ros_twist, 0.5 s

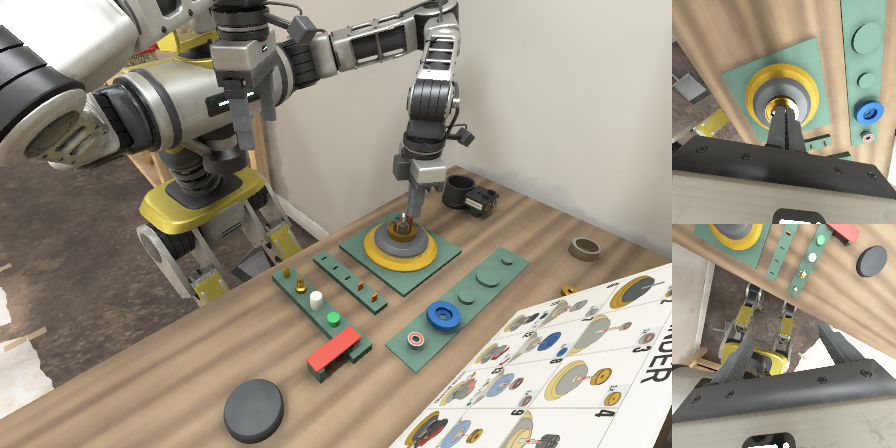R 229 -52 1072, 0 0 -100, 50 -87 0, 92. L 407 144 883, 0 0 -100, 74 -67 0, 2. Base. Camera 639 -371 1289, -50 60 -63, 78 63 -1

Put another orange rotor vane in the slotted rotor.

right_twist: {linear: {x: 0.000, y: 0.000, z: 0.000}, angular: {x: 0.00, y: 0.00, z: 0.00}}
right_gripper: {position: 0.092}
left_twist: {linear: {x: -0.001, y: -0.003, z: -0.020}, angular: {x: 0.00, y: 0.00, z: 0.00}}
left_gripper: {position: 0.000}
cmd_vel: {linear: {x: 0.000, y: 0.000}, angular: {z: 0.000}}
